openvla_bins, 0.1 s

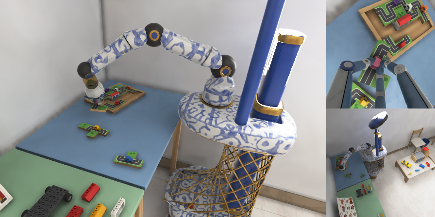R -337 -41 1185, -3 49 87, 100 9 -2, 7, tips 0 -24 146, 5 1 147, -5 1 147. Base. Camera 1436, 7 -86 -51

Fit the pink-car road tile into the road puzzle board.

124 121 140 129 106 113 31 128 128 128 128 128 128 128 128 128 128 128 128
